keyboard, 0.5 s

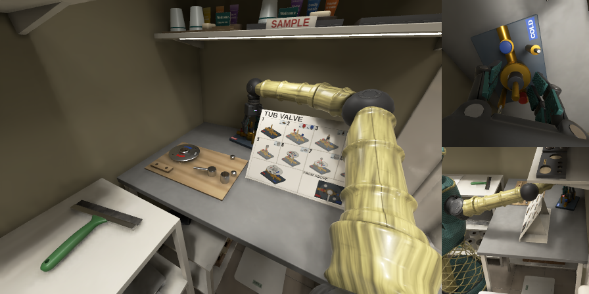R 173 411 884, 0 100 0, -96 0 -26, 63. Base. Head -30 31. Camera 495, 0 52 86, 100 0 0

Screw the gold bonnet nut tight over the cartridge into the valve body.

> a1 q2 x5
